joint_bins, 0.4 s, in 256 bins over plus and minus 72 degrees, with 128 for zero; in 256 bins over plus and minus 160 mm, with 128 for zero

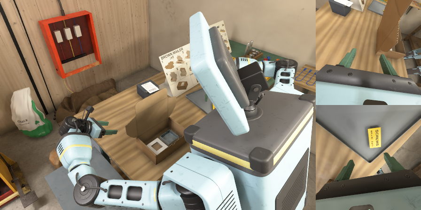R joints 114 78 -104 111 -92 81 -101, 410 -428 953, 1 1 -100, -71 -70 -1, 88. L joints 84 37 -54 63 -64 82 -72, 594 192 1014, -4 -82 -57, -100 3 3, 70. Torso joints 467. Base. Camera -104 518 1760, 57 -52 -64, -69 -73 -1

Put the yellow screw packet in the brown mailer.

123 132 128 118 126 124 124 204 128 128 128 128 128 128 128 162 128 128 128 128
